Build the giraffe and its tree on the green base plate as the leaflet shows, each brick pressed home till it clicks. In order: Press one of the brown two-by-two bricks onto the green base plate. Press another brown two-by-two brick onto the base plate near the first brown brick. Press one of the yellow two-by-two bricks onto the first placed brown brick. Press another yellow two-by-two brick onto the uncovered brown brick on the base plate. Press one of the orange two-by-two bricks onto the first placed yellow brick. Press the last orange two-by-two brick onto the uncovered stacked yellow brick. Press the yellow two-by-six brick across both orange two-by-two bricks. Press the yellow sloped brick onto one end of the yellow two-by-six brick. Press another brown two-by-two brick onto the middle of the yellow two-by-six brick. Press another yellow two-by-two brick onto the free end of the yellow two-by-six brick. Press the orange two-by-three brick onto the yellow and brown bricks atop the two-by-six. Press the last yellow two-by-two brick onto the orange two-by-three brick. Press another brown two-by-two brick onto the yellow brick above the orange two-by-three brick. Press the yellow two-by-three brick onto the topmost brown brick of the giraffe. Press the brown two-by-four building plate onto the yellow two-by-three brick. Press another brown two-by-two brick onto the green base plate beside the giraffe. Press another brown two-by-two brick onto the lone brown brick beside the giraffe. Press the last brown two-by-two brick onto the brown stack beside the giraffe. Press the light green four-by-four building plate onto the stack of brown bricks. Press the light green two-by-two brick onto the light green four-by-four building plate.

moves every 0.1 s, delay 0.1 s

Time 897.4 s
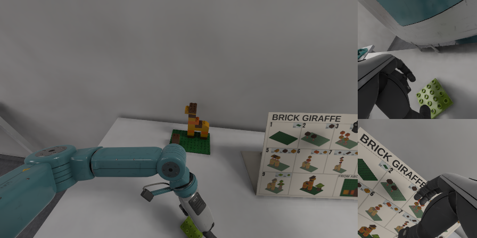C542 R618566304500600499518501598062t515508625i521585626m504585626e631540215 L509624277500600500430500571034t515487611i515420611m506457574e423577296 E502542

R552516489
R551519490500501500500
R550521491
R550522492
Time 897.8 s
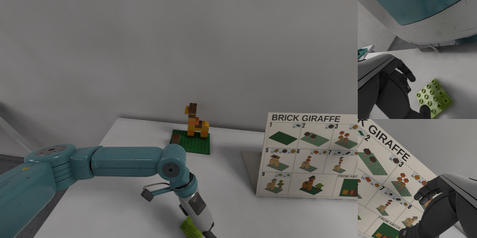C542 R640574300499600499518501598062t515508625i521585626m504585626e630543207 L509624277500600500430500571034t515487611i515420611m506457574e423577296 E502542

R549525493e501503501
R548528494500501499500e502503505
R546531496e503501509
R544533497e503500514 Le500500499
